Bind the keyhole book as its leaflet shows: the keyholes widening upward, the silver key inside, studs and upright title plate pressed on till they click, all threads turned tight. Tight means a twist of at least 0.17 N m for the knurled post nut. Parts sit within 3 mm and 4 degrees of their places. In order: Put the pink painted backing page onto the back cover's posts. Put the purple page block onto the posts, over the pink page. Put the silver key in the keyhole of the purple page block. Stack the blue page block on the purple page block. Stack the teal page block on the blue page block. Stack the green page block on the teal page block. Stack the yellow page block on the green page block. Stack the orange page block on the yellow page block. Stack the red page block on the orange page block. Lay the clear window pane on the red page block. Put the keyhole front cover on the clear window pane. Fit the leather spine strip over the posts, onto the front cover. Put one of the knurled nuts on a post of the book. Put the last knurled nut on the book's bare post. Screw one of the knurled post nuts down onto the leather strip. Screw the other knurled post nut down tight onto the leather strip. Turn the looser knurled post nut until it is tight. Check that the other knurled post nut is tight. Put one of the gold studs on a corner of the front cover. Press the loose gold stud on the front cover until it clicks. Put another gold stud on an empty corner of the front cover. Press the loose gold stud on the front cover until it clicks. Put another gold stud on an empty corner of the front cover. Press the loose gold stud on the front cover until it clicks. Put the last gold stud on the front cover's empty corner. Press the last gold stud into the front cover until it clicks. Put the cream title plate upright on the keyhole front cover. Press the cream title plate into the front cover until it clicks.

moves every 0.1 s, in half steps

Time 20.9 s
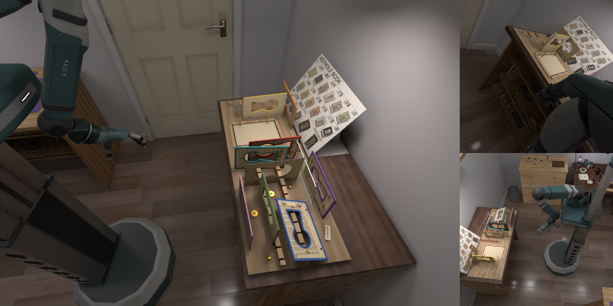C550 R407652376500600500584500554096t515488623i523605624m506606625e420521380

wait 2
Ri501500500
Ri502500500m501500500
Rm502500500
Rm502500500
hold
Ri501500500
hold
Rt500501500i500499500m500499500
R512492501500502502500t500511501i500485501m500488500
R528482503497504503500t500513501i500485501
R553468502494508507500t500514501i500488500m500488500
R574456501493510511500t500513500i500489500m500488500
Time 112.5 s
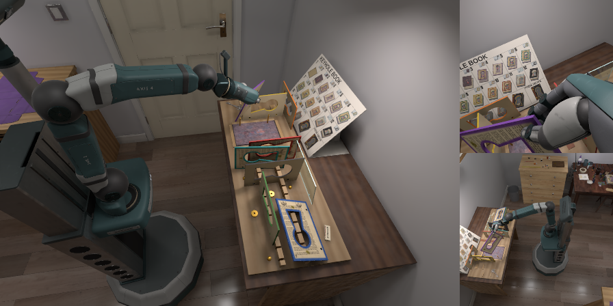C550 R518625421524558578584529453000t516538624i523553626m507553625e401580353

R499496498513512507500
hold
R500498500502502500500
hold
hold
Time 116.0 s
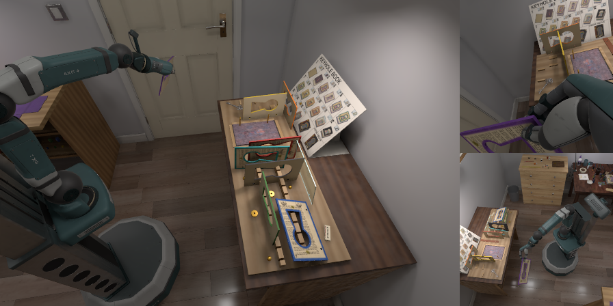C550 R430625469485555582594534495000t515538624i523553626m507553625e359580353

R500500498 B500500519
B503500506
B515500500
R502500500 B531500499
B544500499
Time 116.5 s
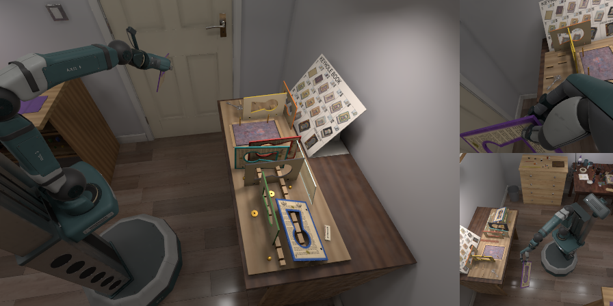C550 R429624475482554582594534498000t515538624i523553626m507553625e363580358

B549500499
B545500499
B533500500
Rt501522491m499494498 B515500500
R495496497
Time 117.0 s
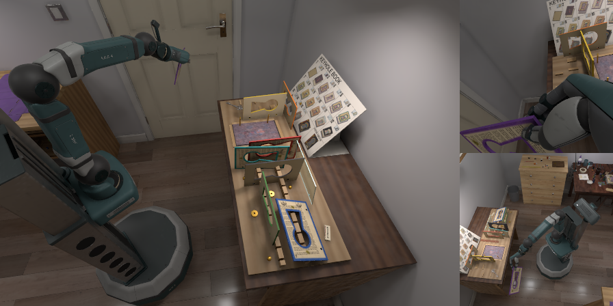C550 R444625489482555582594534498000t515538624i523553626m506553625e377580371

hold
hold
hold
hold
R510502494503506503500
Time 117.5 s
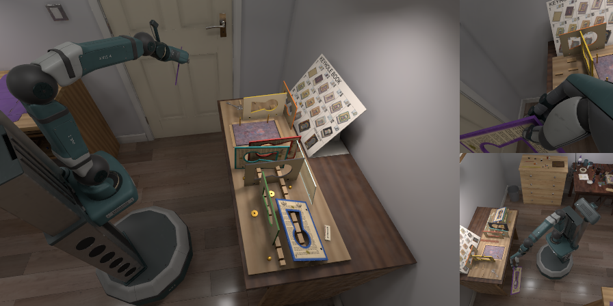C550 R444624489482555582594534498000t514539624i523553625m506554626e376580371

R524506487506512508500
R536508480509520513500
R545510476511526515500
R550512471512528517500
R553512467514530518500
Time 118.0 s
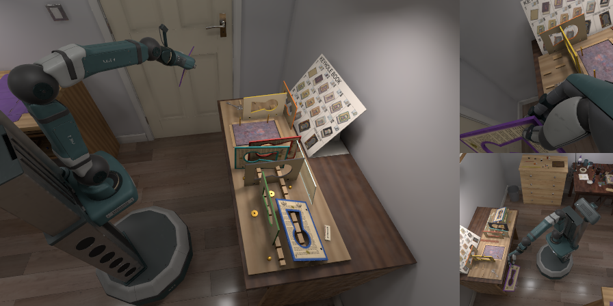C550 R454627484493546588588545484000t514539624i523553625m506554626e377581371

R551512465515530516500
R551512465515530516500
R552512463515530516500
R550512461515530516500
R549514460517530514500
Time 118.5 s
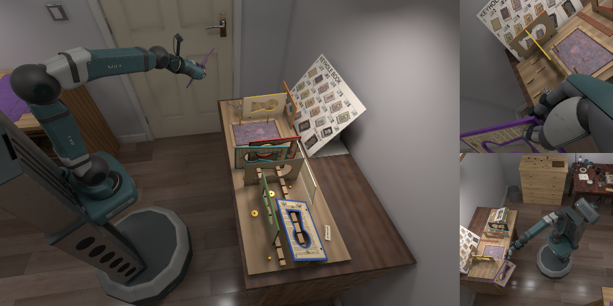C550 R468629475512534593573561469000t514539624i523552625m506554626e378581371

R549514460517530514500
R549512460517530514500
R549512458517530514500t504521491i499491496m500492496
R548512456517528514500
R546512455517530514500
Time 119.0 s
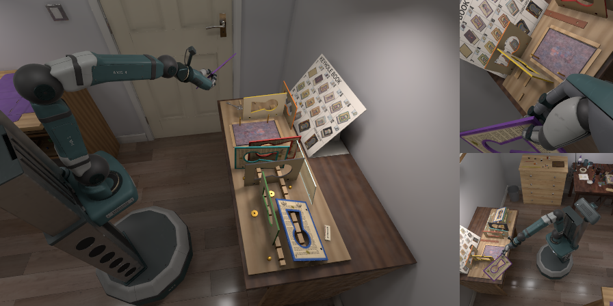C550 R481633465533522592554575463000t515539624i524552625m507554626e380581372

R544512455517530514500
R544512453518530512500
R543512451518528512500
R543512451520530513500
R540512452520530511500
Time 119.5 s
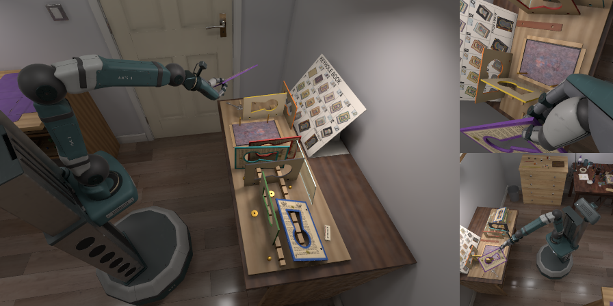C550 R493635452555513583534587464000t515538624i524552625m507554625e382581372

R539512450520528511500
R537510449520528511500
R537512447520530511500
R537512447520530511500
R537512447520530511500
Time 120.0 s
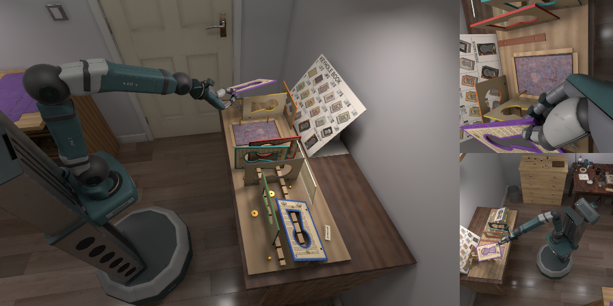C550 R503638439574506567516595475000t515538624i524552625m507554625e385581373

R536512445520530509500
R531516446520528509500
R525542455517522508500
R519568465513516505500
R511580480508510502500
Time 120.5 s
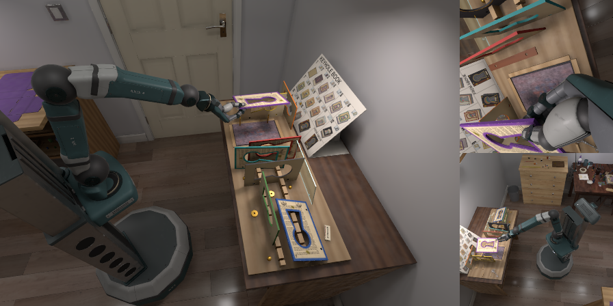C550 R512648426587503550504599488000t515538624i524552625m507554625e390582374

R502576490
R499562498500500500500
R500548500
R500526500
Rt504522491i498492497m498491496
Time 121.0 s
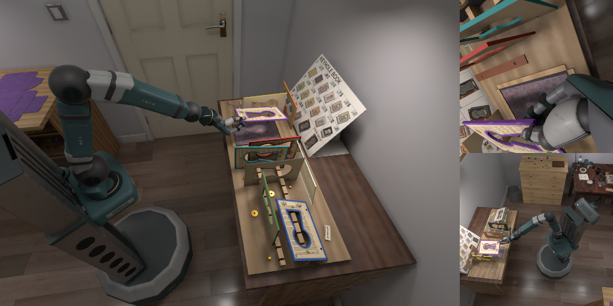C550 R512662425587502548504599489000t515538624i524552625m507554625e397584376

hold
hold
R499512504495496503500
R497526505490494506500
R497538505493494504500
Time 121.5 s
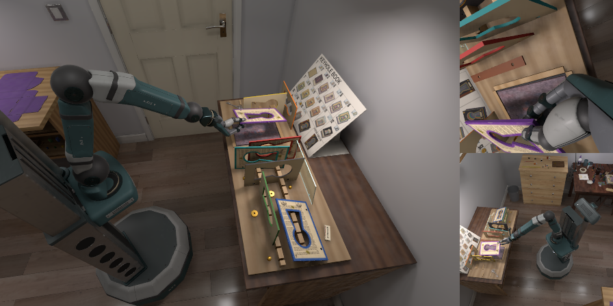C550 R512665426586506550502599485000t515538624i524552625m505554625e398585377

R499544504
R500546502498498500500
R498542500
R498524500
hold
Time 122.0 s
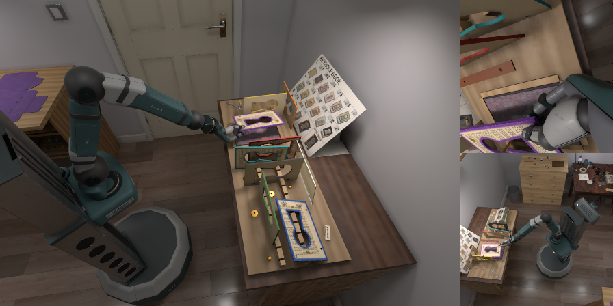C550 R511676426585507551501599483000t515538624i525552625m505554626e403587380

R500500500
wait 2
R502500500
hold
R501502502
R500506502
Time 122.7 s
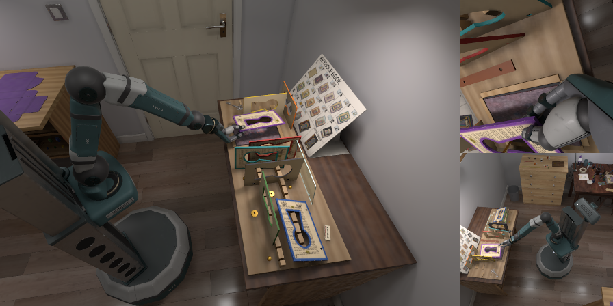C550 R512676426585507551501599484000t515538624i525552625m505554626e404587380

R500508500
R500510500t504522491i497490496m500492496
R500512500
R498512500
R492506500
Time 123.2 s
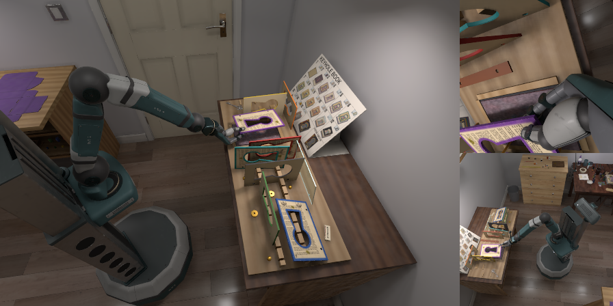C550 R511679426585507551501599484000t516538624i525553626m506553625e405588380

R486502499
R486500499
R492500500
R494500501500500502500
hold
